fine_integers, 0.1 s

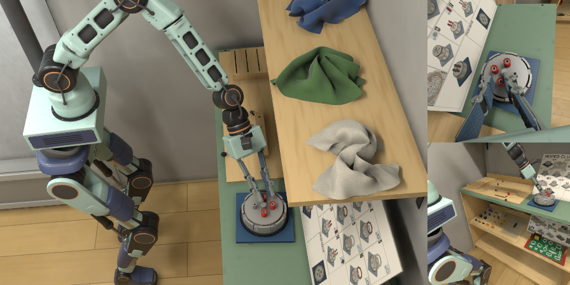R 563 -347 948, 24 -58 -78, -92 -39 1, 23. Base. Camera 476 -1106 2109, -2 63 -77, 99 -8 -9
56329,-34739,94797,22187,-14588,7774,2300,0,0,0

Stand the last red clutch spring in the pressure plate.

55986,-33983,97450,22977,-13969,7821,2302,-24,13,0
